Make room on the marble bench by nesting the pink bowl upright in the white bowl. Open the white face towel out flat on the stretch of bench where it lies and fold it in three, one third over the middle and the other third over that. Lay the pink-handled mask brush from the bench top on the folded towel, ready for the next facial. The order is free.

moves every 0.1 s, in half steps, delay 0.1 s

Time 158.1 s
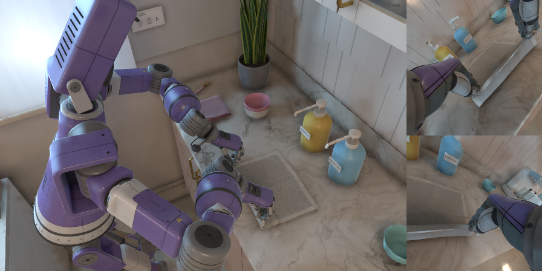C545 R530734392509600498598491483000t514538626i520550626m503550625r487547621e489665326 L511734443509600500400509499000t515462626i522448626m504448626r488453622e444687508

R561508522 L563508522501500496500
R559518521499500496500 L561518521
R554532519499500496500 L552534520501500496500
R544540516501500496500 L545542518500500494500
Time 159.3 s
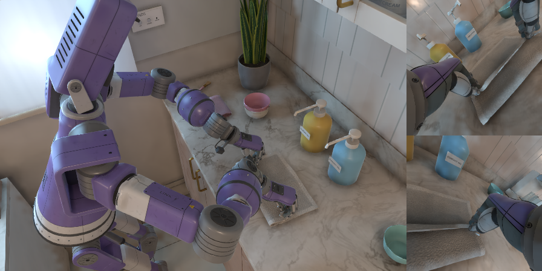C545 R547744398514599497597485483000t514538626i520551626m503550625r487547621e496670337 L528744449514599500401514499000t515462626i522448626m504448626r488453622e446690504

Rt502512496i501495498m501502500r500505501 Lt501487495i498504498m500501498r499494501
Rt501498498i502510501m501512500r499515501 L502498499t500502498i499490501m500491499r500489500
R502498499t501487499i501516500m501516500r500518500 Lt500512499i499485500m500487500r499478502
R503498501t500484499i500518500m500515500 L503498501t500514499i500482500m500485500r500484500
R503498501t500488500i499511499r501509500 L503498501i500489498r500490499
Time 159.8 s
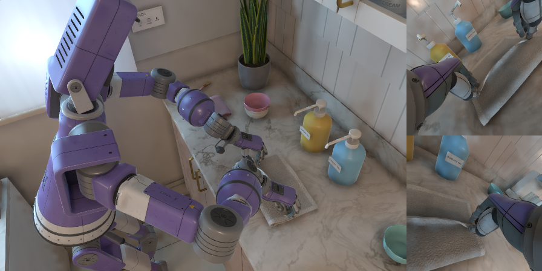C545 R547744398514599497597485482021t515529624i521565626m504565625r487564621e496670337 L528744449514599500401514499020t515471625i521436627m504436626r487434623e446689504

R503496503i500504499 L503496501
R510488505t500499500r500503500 L510490503t500501500m500499500
R519478506 L517480507
R524466508 L524468508
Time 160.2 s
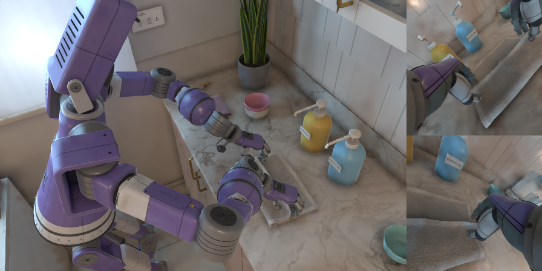C545 R549742399514599497597485483030t515524624i521569625m504569625r488569622e496669337 L530742449514599500401514499029t515475624i521431626m504431625r487431621e447688504

R527460509501498502500 L527462509
R539468514500494506500 L537468514499498504500
R556486518500486511500 L550482520500496511500
R572510523500478517500 L570504530500494517500
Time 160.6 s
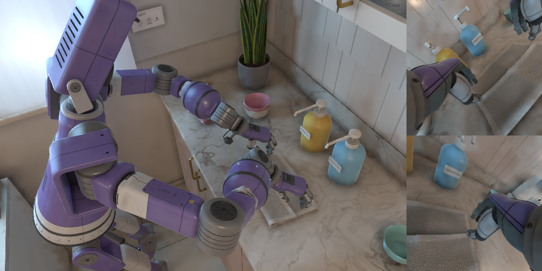C545 R557736401510599498599490487030t515524624i521569625m504569625r487569622e498666340 L537736453510599500401510497029t515475624i521431626m504431625r487431621e451684501

R582526526501474521500 L583524534499492522500
R570528523502476518500 L572530529499492520500
R553520517503482514500 L552522521498494513500
R527510509503490508500 L528510511
